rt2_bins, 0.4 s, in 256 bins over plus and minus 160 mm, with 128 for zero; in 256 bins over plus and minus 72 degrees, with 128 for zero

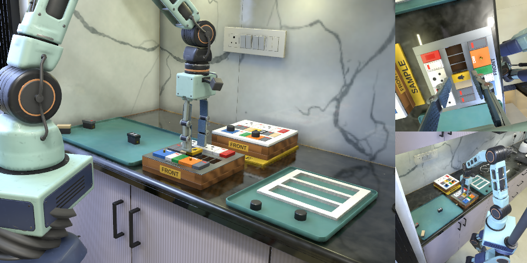R 335 -284 82, 0 0 -100, -89 46 1, 51. Base. Camera -719 -489 421, 94 18 -28, 19 -98 3

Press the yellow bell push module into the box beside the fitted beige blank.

0 128 128 128 128 128 128 229 128 128 128
